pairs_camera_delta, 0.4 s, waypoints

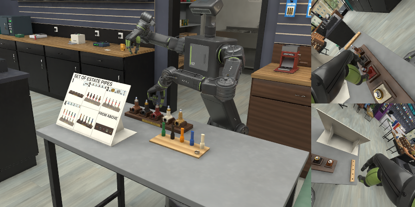R -134 -316 1747, 0 94 34, -83 19 -53, 6, tips 15 32 124, 15 62 125, 7 44 74, -10 40 66, -21 39 59. L 11 4 1591, -1 94 34, 68 26 -69, 17, tips 15 -25 124, 15 -69 126, 7 -44 72, -10 -41 64, -21 -39 58. Base. Camera 642, 1 -94 -34

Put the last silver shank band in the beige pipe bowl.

R: position x=+0 y=+0 z=+0 rotation rx=+0.0 ry=+0.0 rz=+0.0 grip=-1 thumb thumb_x=+0 thumb_y=+0 thumb_z=+0 index index_x=+0 index_y=+0 index_z=+0 middle middle_x=+0 middle_y=+0 middle_z=+0 ring ring_x=+0 ring_y=+0 ring_z=+0 little little_x=+0 little_y=+0 little_z=+0 | L: position x=+11 y=-40 z=-42 rotation rx=-0.1 ry=-0.7 rz=-0.4 grip=+2 thumb thumb_x=+0 thumb_y=+2 thumb_z=+0 index index_x=-1 index_y=-2 index_z=+0 middle middle_x=+0 middle_y=+1 middle_z=+2 ring ring_x=+0 ring_y=+1 ring_z=+2 little little_x=+0 little_y=+0 little_z=+1 | base forward=+0 left=+0 turn_left=+0.0
